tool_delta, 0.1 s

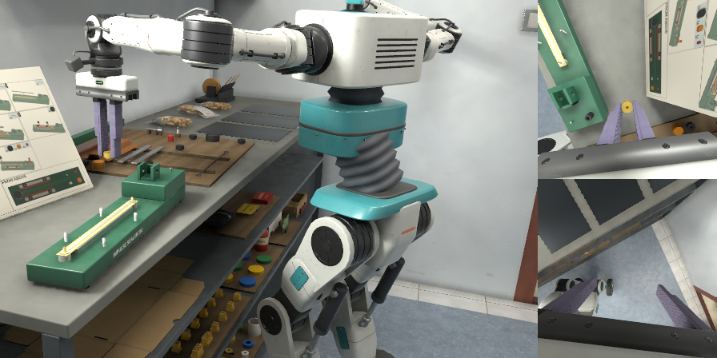R 302 230 1912, 0 100 0, 80 0 59, 128. L -333 325 1170, 0 100 -1, -92 1 39, 22. Base. Camera 428, 2 30 95, 100 -5 0

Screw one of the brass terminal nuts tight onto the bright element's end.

R500500500 L512486478501500487478 B500500500
